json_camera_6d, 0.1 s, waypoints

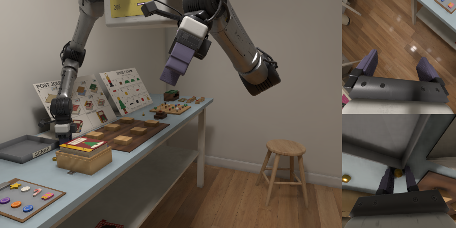R -460 135 1150, 0 96 26, -11 -26 96, 29. L 4 -86 543, -40 90 -14, -15 9 98, 94. Base. Camera 443, -1 -96 -26
{"right": {"position": [-0.460, 0.135, 1.150], "rotation": [-0.994, 0.032, -0.101, -0.106, -0.262, 0.959], "gripper": 0.029}, "left": {"position": [0.004, -0.086, 0.543], "rotation": [-0.904, -0.416, -0.099, -0.150, 0.091, 0.985], "gripper": 0.094}, "base": [0.000, 0.000, 0.000]}

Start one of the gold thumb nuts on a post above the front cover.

{"right": {"position": [-0.461, 0.134, 1.150], "rotation": [-0.995, 0.034, -0.098, -0.104, -0.265, 0.959], "gripper": 0.000}, "left": {"position": [0.004, -0.086, 0.543], "rotation": [-0.904, -0.416, -0.099, -0.150, 0.091, 0.984], "gripper": 0.094}, "base": [0.000, 0.000, 0.000]}
